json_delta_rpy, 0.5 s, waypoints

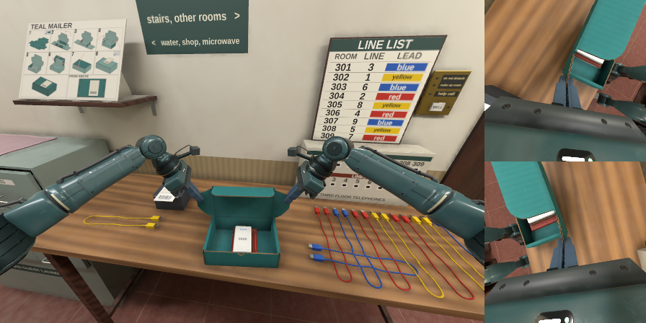R 557 -146 979, 12 48 -87, 98 -20 3, 2. L 567 138 978, 11 -48 -87, -98 -18 -2, 2. Base. Head 0 27. Camera 121 0 1334, 89 0 -45, 0 -100 0

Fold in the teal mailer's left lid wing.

{"right": {"position": {"x": -19.0, "y": 11.7, "z": -0.5}, "rotation": {"roll": 1.2, "pitch": -1.3, "yaw": -21.6}, "grip": 0.00}, "left": {"position": {"x": -17.3, "y": -8.4, "z": -1.5}, "rotation": {"roll": -0.4, "pitch": -0.7, "yaw": 21.9}, "grip": 0.00}}
